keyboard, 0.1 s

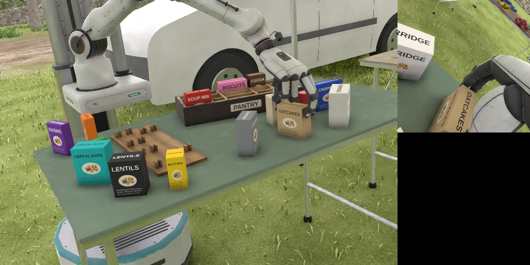R 251 401 1217, 0 100 0, 65 0 -76, 96, tips 21 7 177, 34 124 178, 9 124 178, -14 57 94, -31 55 84. Base. Camera 491, -4 34 94, 99 12 0

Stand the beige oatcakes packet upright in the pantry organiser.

> x17 thumb 0 8 0 index 0 -2 0 middle 0 -3 0 ring 0 0 -3 little 1 1 -2
